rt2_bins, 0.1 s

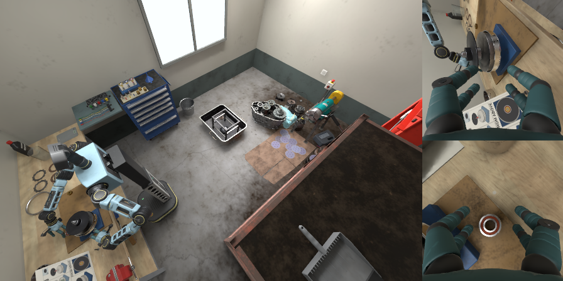R 603 45 968, 34 36 -87, 73 -68 0, 74, tips 19 -45 131, 19 45 131, -19 45 131, -19 -44 130. L 313 272 1060, 47 -74 -48, -28 39 -88, 48, tips 19 32 131, 19 -32 131, -19 -32 131, -19 32 131. Base. Camera -369 864 2365, -30 -45 -84, -79 62 -5

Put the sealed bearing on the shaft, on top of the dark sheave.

0 128 128 128 128 128 128 85 128 128 128 128 128 128 128 128 128 128 128 128 128 128 128 128 128 128 147 128 128 128 128 128 128 128 128 128 128 128 128 128 128 128
